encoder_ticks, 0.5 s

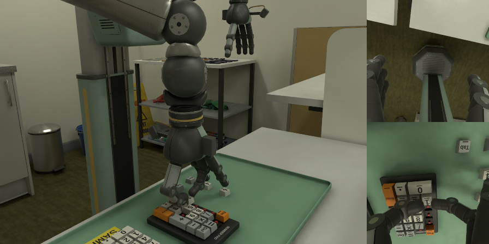R joints 82 59 -104 81 -68 0 29, 531 -443 33, 1 2 -100, 12 99 2, 10, tips 0 -15 129, 23 90 139, 0 12 131, -23 91 139. L joints 126 27 -111 128 -68 23 -81, 399 96 276, 0 0 -100, 0 -100 0, 126, tips 0 76 145, 23 -74 147, 0 -74 147, -23 -74 147. Torso joints 709. Base. Camera 799 -882 327, -51 81 -27, 85 53 -2
2983,2719,863,2966,1277,2049,2376,10,0,-15,129,23,90,139,0,12,131,-23,91,139,3485,2359,790,3501,1274,2315,1128,126,0,76,145,23,-74,147,0,-74,147,-23,-74,147,709,0,0,2048

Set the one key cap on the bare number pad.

2984,2735,872,2970,1282,2070,2366,15,0,-18,129,23,94,137,0,16,131,-23,94,136,3485,2359,790,3501,1274,2315,1128,126,0,76,145,23,-74,147,0,-74,147,-23,-74,147,709,0,0,2048
